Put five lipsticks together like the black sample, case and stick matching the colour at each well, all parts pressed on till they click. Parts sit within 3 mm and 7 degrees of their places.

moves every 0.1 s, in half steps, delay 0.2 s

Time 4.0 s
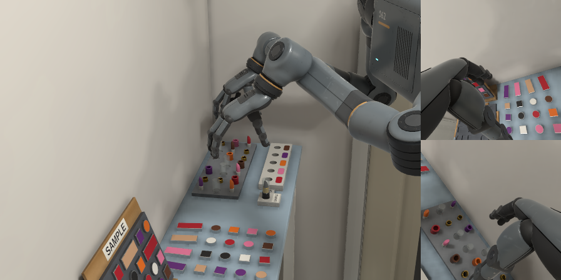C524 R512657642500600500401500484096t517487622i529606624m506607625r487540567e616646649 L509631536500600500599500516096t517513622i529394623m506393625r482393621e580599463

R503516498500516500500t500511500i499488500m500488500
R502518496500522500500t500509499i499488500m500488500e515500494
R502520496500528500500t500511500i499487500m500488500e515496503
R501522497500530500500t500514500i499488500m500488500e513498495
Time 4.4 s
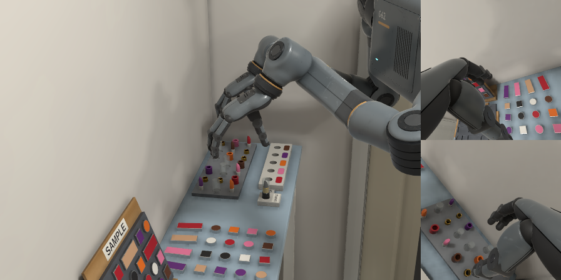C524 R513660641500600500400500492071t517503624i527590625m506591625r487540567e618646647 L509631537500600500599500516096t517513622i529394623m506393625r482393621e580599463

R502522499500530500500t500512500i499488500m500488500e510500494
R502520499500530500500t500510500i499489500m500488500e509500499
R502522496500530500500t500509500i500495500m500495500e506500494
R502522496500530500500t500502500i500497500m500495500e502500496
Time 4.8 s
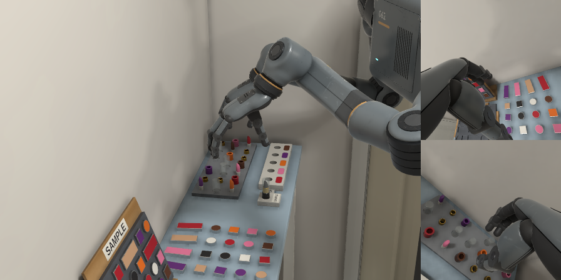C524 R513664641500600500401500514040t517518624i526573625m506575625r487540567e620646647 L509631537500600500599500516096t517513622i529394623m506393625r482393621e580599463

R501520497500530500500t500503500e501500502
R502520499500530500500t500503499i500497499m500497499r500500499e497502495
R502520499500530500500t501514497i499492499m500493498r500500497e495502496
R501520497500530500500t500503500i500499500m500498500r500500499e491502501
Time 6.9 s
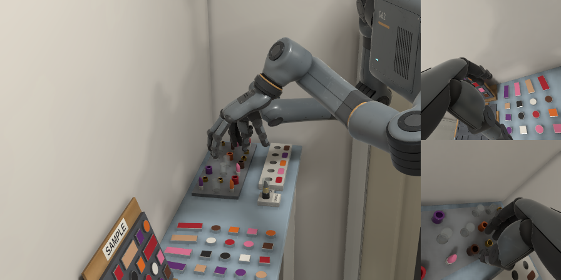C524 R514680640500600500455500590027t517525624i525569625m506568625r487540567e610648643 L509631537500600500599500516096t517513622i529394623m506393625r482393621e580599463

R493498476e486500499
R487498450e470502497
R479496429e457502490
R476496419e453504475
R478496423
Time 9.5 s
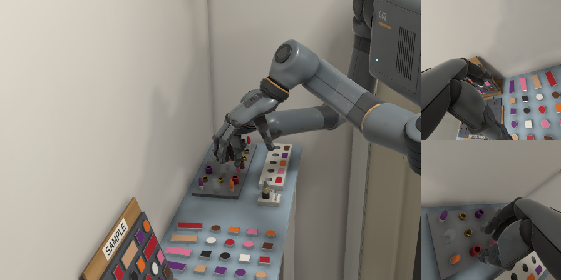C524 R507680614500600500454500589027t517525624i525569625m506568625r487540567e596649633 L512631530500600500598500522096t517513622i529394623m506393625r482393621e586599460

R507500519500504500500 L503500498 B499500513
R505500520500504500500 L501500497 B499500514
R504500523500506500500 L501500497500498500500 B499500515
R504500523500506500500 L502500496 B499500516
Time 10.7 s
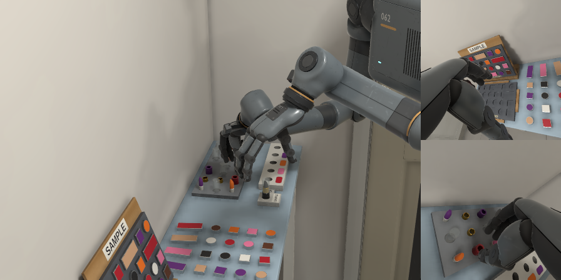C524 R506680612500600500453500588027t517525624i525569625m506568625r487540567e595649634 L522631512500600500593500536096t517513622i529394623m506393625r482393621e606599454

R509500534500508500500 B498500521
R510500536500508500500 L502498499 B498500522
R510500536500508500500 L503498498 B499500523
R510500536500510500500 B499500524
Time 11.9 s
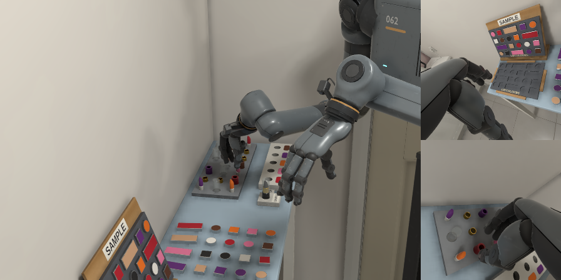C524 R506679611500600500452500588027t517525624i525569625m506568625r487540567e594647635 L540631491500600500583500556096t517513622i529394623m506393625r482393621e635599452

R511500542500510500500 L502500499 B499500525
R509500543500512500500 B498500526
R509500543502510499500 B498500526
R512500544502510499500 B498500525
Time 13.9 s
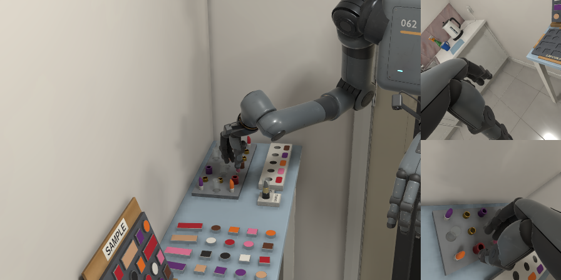C524 R506680611500600500452500588027t517525624i525569625m506568625r487540567e596640635 L581631465500600500557500582096t517513622i529394623m506393625r482393621e682599463

R511500535500508500500 B498500519
R510500533500508500500 L499500503 B499500518
R509498534500508500500 B499500517
R507500531502508499500e511492510 L496500500 B499500516
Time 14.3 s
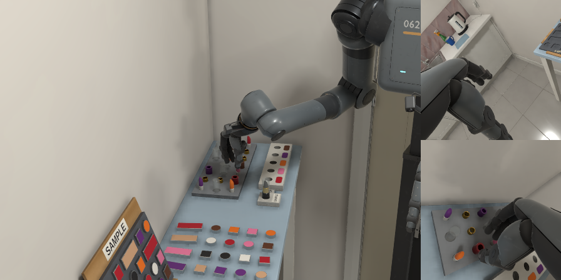C524 R507680612500600500453500588027t517525624i525569625m506568625r487540567e597638635 L588631462500600500553500585096t517513622i529394623m506393625r482393621e689599466

R506500529502508499500e509492511 L496500500500502500500 B499500516
R507500528500506500500 L497500502 B499500515
R507500528500506500500 L498500501 B499500514
R508500525500506500500 L498498501 B499500513
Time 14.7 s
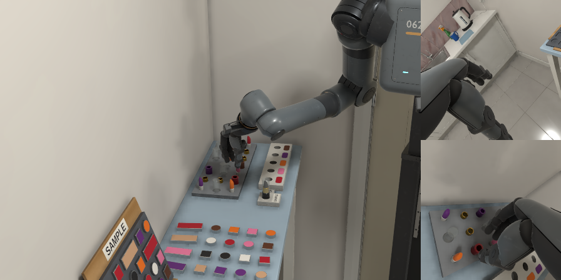C524 R507680612501600500453500588027t517525624i525569625m506568625r487540567e597637635 L593631460500600500549500587096t517513622i529394623m506393625r482393621e695599469

R507500524500506500500 L497500502 B499500512
R506500522500506500500 L496500500 B499500511
R503500521500506500500 L496500500500502500500 B499500510
R505500520 L497500502 B499500510
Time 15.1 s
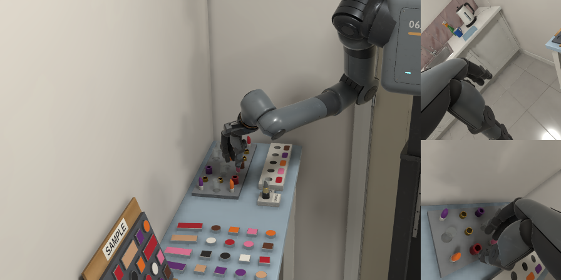C524 R507680613500600500454500589027t517525624i525569625m506568625r487540567e598636635 L598631459500600500546500589096t517513622i529394623m506393625r482393621e699599471

R506500518500504500500 L497500502 B499500509
R505500516 L497500502 B500500508
R505500516501504502500 L497500502 B500500506
R504500514 L496500500500502500500 B500500505
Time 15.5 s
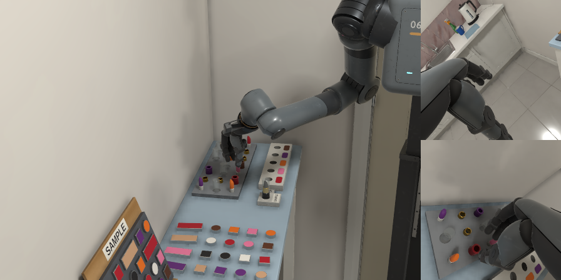C524 R507680614500600500454500589027t517525624i525569625m506568625r487540567e599635634 L600631459500600500544500590096t517513622i529394623m506393625r482393621e702599473

R503500512500504500500 L496500500 B499500504
R502500511e500496507 L497498502 B499500504
R502500508 L498498504 B500500503
R502500508 L497500502
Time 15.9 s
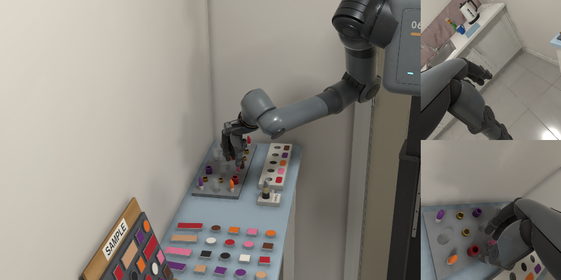C524 R507680615500600500455500589027t517525624i525569625m506568625r487540567e599634634 L601631458500600500544500590096t517513622i529394623m506393625r482393621e703600474

R501500502 L496502500
L496500500500502500500
R502500499 L497500502 B502500498
R503500505 L495500503 B504500496
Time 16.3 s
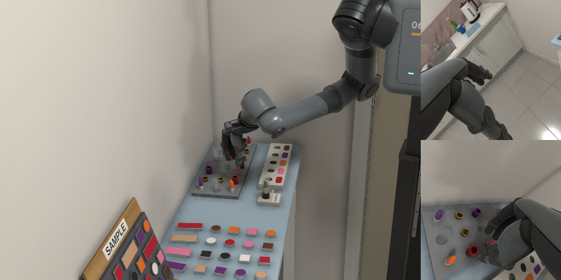C524 R507680615500600500455500589027t517525624i525569625m506568625r487540567e599633635 L601631458500600500543500590096t517513622i529394623m506393625r482393621e703600474

R504500507 L492500502500502500500 B505500494
R504500507 L491500501 B506500493
R504500507500498500500 B507500492
R505500504 L496500500 B508500492
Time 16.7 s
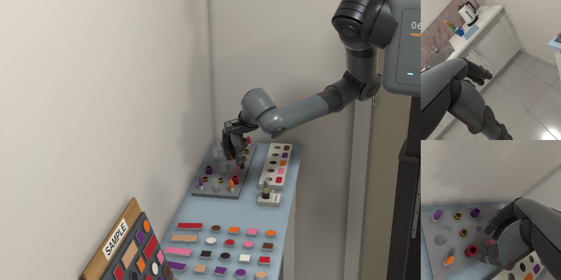C524 R508680616500600500455500590027t517525624i525569625m506568625r487540567e600633634 L599631458500600499545501589096t517513622i529394623m506393625r482393621e700600472

R506500503500498500500 B510500491
R506500503500496500500 L497500502500502500500 B511500490
R506500503 L496500500 B512500488
R506500506500496500500 L496500500 B513500488
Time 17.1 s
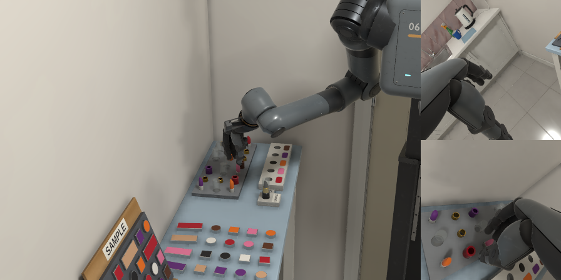C524 R508680617500600500456500590027t517525624i525569625m506568625r487540567e601632633 L593631456500600499548501588096t517513622i529394623m506393625r482393621e695600468

R506500506500496500500 L497500502 B514500487
R506500503500496500500 L497500502 B514500487
R508500502500494500500 L497500502500502500500 B515500486
R509500504500494500500 B515500485
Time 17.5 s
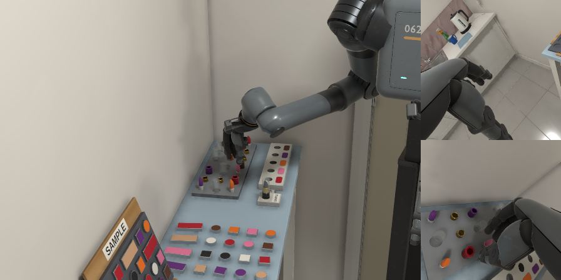C524 R508680618500600500457500590027t517525624i525569625m506568625r487540567e603630630 L585631453500600500552500586096t517513622i529394623m506393625r482393621e688600461

R508498505500496500500 L497500499 B516500484
R506500503500494500500 L496500500 B517500484
R507500500500494500500 B517500485
R507500500500494500500 L500500500 B517500484
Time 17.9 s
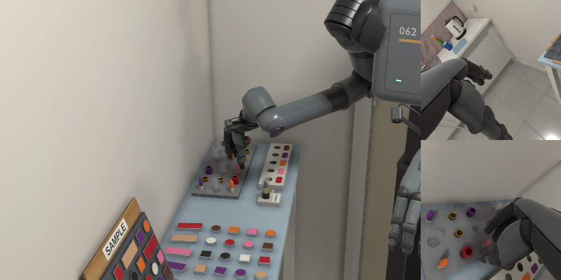C524 R509679619500600500457500590027t517525624i525569625m506568625r487540567e605628627 L575631449500600500556501583096t517513622i529394623m506393625r482393621e679600453

R508500502500494500500 B517500484
R509500504500494500500e509486511 B517500484
R508500502500494500500e509486511 B516500484
R505500501500494500500 B516500485
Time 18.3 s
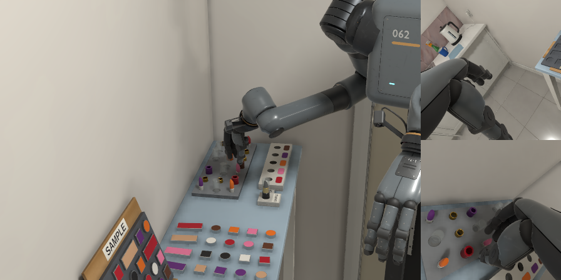C524 R509680618500600500457500590027t517525624i525569625m506568625r487540567e606626623 L565631446500600500560500580096t517513622i529394623m506393625r482393621e669601444

R506500499500494500500 B516500485
R506500499500494500500 B516500486
R506500499500494500500 B515500486
R504500500500494500500 L502500499 B514500487
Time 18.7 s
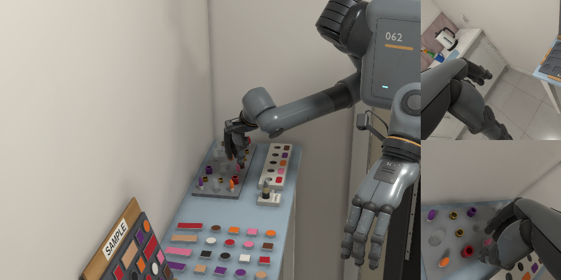C524 R509680618500600500457500590027t517525624i525569625m506568625r487540567e607623620 L556631443500600500564500577096t517513622i529394623m506393625r482393621e660601437

R504500500500494500500 B513500487
R504500500500496500500 L503498501 B513500488
R504500500500496500500 L503500498500498500500 B512500489
R502498496500494500500 L504500495 B510500491
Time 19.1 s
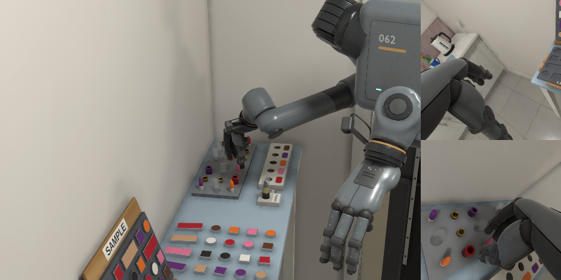C524 R509680617500600500457500590027t517525624i525569625m506568625r487540567e607621616 L548631441500600500567500575096t517513622i529394623m506393625r482393621e651601431

B509500492
R501500497498496501500 L504500500 B508500493
L504500500 B507500493
R501500497500498500500 L503500498500498500500 B506500495
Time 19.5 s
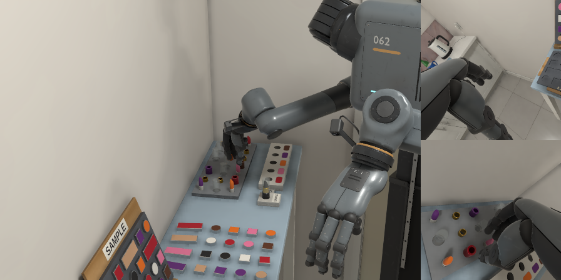C524 R508679616500600500457500590027t517525624i525569625m506568625r487540567e607620613 L543631439500600500568500573096t517513622i529394623m506393625r482393621e645601426

R501500497500496500500 L505500497 B505500496
R498500497 L505500497
R498500497 L505500497 B501500499
L506498499500498500500
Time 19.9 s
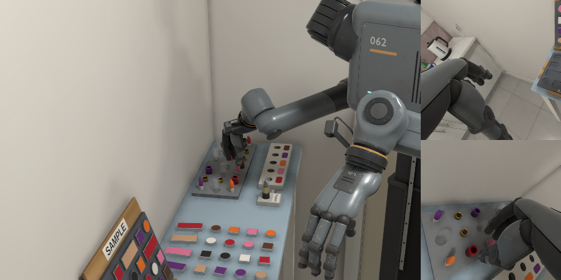C524 R508680616500600500456500590027t517525624i525569625m506568625r487540567e607619611 L541631438500600500569500573096t517513622i529394623m506393625r482393621e642601424

L504498500e503492498 B500500499
R499500498500498500500 B500500498
R498500497 B500500497
R498500497 L497502502 B500500495
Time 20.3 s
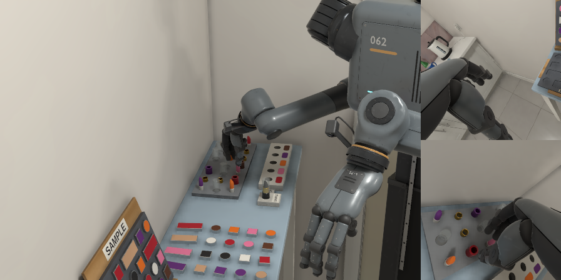C524 R508680616500600500456500590027t517525624i525569625m506568625r487540567e607619611 L541631438500600500568500573096t517513622i529394623m506393625r482393621e642600423

R495500496 L495500503500502500500 B500500494
R494500494500498500500 L495498503 B500500492
R493500492 L495500503 B500500491
R494500490500498500500 L496500505500502500500 B499500490
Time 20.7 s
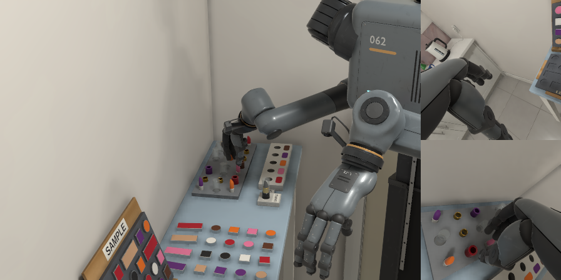C524 R508680616500600500456500590027t517525624i525569625m506568625r487540567e607620611 L539631439500600500570500572096t517513622i529394623m506393625r482393621e640600423

R492500486500496500500 B499500490
R489498486500496500500 L498498504 B499500489
R488498484500496500500 B500500487
R488500484500496500500e487506510 L495500503 B500500485
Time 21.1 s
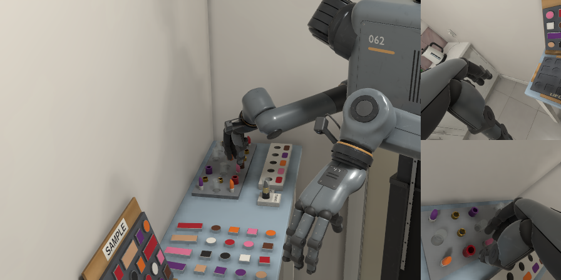C524 R509680617500600500457500590027t517525624i525569625m506568625r487540567e608621612 L535631443500600500573500569096t517513622i529394623m506393625r482393621e636600422

R485500483500494500500e487506510 L493500504500502500500 B499500485
R483500480500494500500e486510504 B499500484
R484500477500494500500e485512502 L499500503 B499500484
R483500475500494500500e483512503 L499500503 B499500482
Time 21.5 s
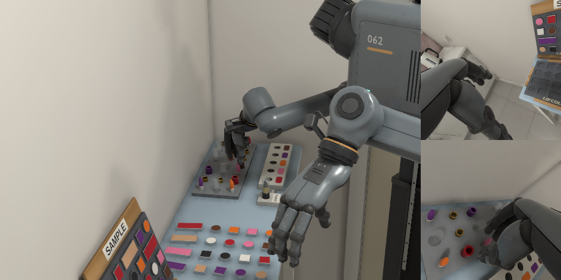C524 R509679618500600500457500590027t517525624i525569625m506568625r487540567e608622613 L530631447500600500576500565096t517513622i529394623m506393625r482393621e630600422

R482500473500494500500 L497500502 B499500481
R480500474500492500500 L497500502 B500500480
R479500473500492500500 L498502504500502500500 B500500480
R478500471500492500500 B499500479
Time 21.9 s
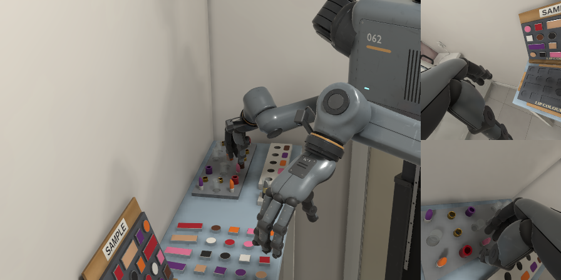C524 R510679619500600500458500591027t517525624i525569625m506568625r487540567e609625614 L525631452500600500579500561096t517513622i529394623m506393625r482393621e623600422

R478500471500492500500 L498500501 B499500479
R479500468500492500500 L499498503 B499500478
R476500468500492500500 B499500477
R475500469500492500500e475512505 L498500501 B499500477
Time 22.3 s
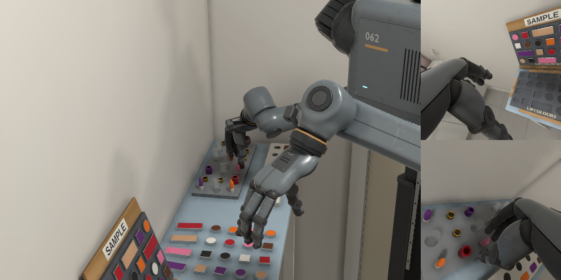C524 R510679619500600500458500591027t517525624i525569625m506568625r487540567e609628615 L519631459500600500584500555096t517513622i529394623m506393625r482393621e615600422

R475500466498490501500e476512507 L497500502 B499500476
R475500466498490501500e476514503 B499500476
R475500466500490500500e474516499 L499500503500502500500 B499500475
R474500464500490500500e472514500 B499500476
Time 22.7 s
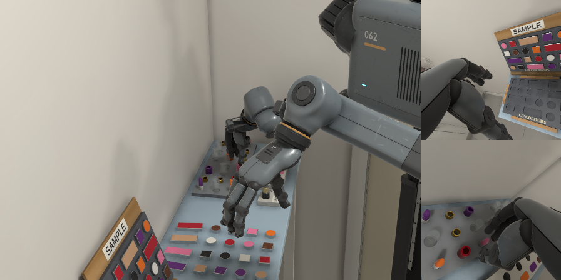C524 R510680620500600500459500591027t517525624i525569625m506568625r487540567e609631616 L513631466500600500587500549096t517513622i529394623m506393625r482393621e606600423

R473500462500490500500 B499500475
R471498463500490500500 B499500475
R472498465500492500500 B499500475
R473500462498490501500 B499500475
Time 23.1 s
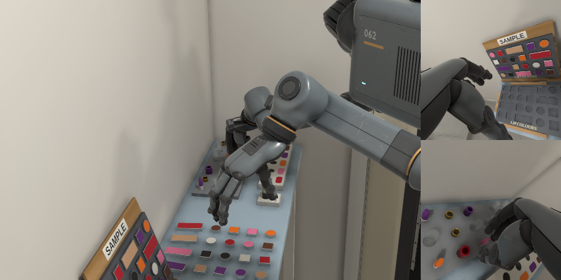C524 R510680620500600500459500591027t517525624i525569625m506568625r487540567e609635617 L507631475500600500591500541096t517513622i529394623m506393625r482393621e597600424

R473500462500490500500 B499500475
R473500462500490500500 B498500475
R471500463500490500500e472512503 B498500475
R471500463500490500500e472510503 B499500475
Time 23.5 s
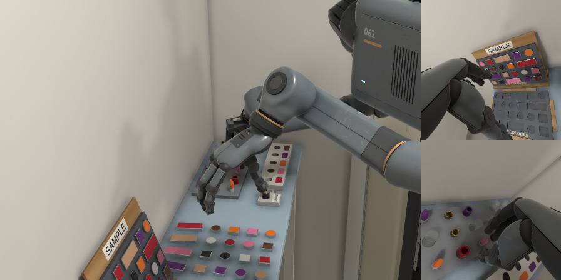C524 R510680620500600501459500591027t517525624i525569625m506568625r487540567e609638616 L503631484500600500594500534096t517513622i529394623m506393625r482393621e589600426

R473500462498490501500e472510500 B499500476
R473500462498490501500 B499500476
R474500464500490500500 B499500477
R474498464500490500500 L502500499 B499500477
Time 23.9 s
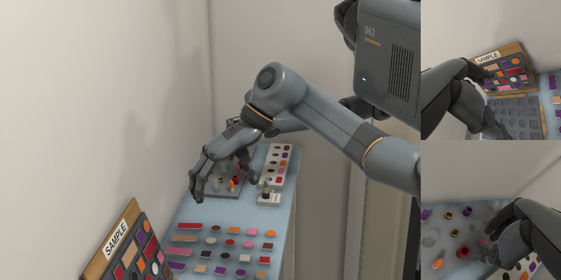C524 R510680620500600500459500591027t517525624i525569625m506568625r487540567e609641617 L499631493500600500596500527096t517513622i529394623m506393625r482393621e580600428

R472498465500490500500 L501500497 B499500477
R475500466500492500500 B499500477
R475500466500492500500 L501500497500498500500 B499500479
R475500466500490500500 B499500480
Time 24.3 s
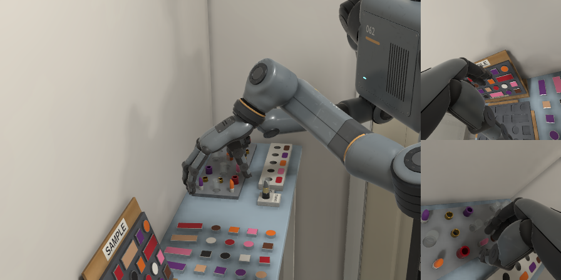C524 R510679620500600500459500591027t517525624i525569625m506568625r487540567e608643617 L496631501500600500598500520096t517513622i529394623m506393625r482393621e573600431

R476500468500490500500 L502500496 B500500480
R477500469500492500500 B500500480
R478500471498492501500 L501500497 B499500481
R478500471498492501500e480504502 L501500497 B499500483
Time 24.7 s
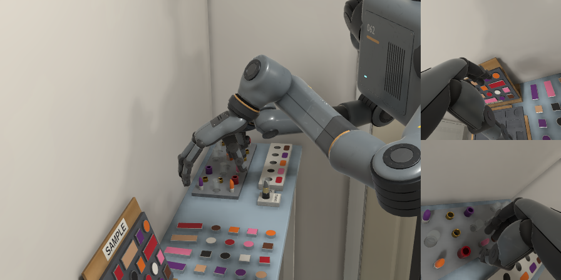C524 R510680620500600501458500591027t517525624i525569625m506568625r487540567e608645616 L494631508500600500599500515096t517513622i529394623m506393625r482393621e566600434

R481500472500492500500 L502498496 B499500484
R482498473500494500500 L502498496500498500500 B499500484
R483498475500494500500 B499500485
R481500476500494500500 L501500497 B500500486
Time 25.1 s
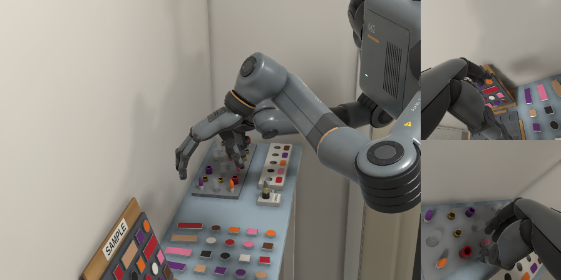C524 R510680619500600500458500591027t517525624i525569625m506568625r487540567e607646617 L493631513500600500599500510096t517513622i529394623m506393625r482393621e561600437

R482500478500494500500 L500500496 B500500488
R485500479500494500500 L500500496 B499500488
R486500480500494500500 L502500496500498500500 B499500489
R490500483498496501500 L504498495 B500500490
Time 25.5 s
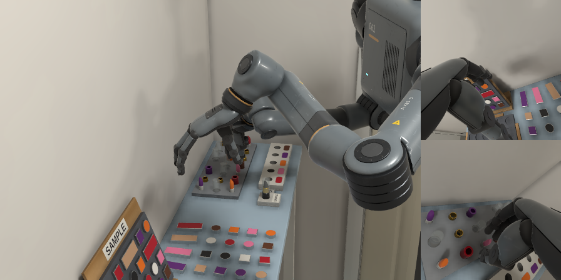C524 R509680618500600500458500591027t517525624i525569625m506568625r487540567e606647616 L492631518500600500600500507096t517513622i529394623m506393625r482393621e557600439

R491498484498496501500 L501498495 B500500492
R488500484500496500500 L500500496 B500500493
R489500486500496500500 L500500496500498500500 B500500495
R491500489 L501500495 B500500496
